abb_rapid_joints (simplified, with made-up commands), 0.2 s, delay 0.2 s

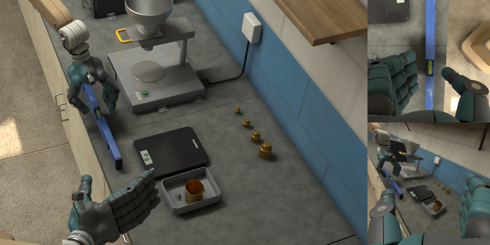R joints 48 6 54 93 -82 -6, 639 82 1143, -2 99 -10, 96 5 29, 156, tips 0 -96 181, 43 93 184, 14 93 184, -14 93 184, -43 93 184. L joints -29 83 117 -110 51 -113, 342 500 937, 29 -7 -95, -68 -72 -15, 57, tips 0 44 180, 43 -39 184, 14 -39 184, -14 -39 184, -43 -39 184. Torso joints 620. Camera 1069 -700 2337, -22 65 -73, 92 38 6
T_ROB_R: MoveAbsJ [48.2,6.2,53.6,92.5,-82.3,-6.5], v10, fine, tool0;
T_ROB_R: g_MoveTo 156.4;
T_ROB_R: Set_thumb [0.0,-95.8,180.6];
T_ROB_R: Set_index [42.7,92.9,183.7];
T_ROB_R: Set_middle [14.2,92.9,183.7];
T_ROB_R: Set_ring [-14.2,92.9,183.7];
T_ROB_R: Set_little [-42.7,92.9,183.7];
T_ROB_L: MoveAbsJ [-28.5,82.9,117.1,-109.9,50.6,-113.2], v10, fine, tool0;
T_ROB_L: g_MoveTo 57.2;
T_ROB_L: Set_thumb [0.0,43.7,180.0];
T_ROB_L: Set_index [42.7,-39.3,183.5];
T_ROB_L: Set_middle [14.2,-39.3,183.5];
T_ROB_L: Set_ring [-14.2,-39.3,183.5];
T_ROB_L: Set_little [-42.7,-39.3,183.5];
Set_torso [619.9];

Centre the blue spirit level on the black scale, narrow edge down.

T_ROB_R: MoveAbsJ [48.3,6.3,53.4,92.7,-82.3,-6.6], v10, fine, tool0;
T_ROB_L: MoveAbsJ [-22.8,67.8,112.6,-117.7,59.8,-119.9], v400, fine, tool0;
T_ROB_L: g_MoveTo 45.5;
T_ROB_L: Set_thumb [0.0,36.4,180.0];
T_ROB_L: Set_index [42.7,-32.7,183.5];
T_ROB_L: Set_middle [14.2,-32.7,183.5];
T_ROB_L: Set_ring [-14.2,-32.7,183.5];
T_ROB_L: Set_little [-42.7,-32.7,183.5];
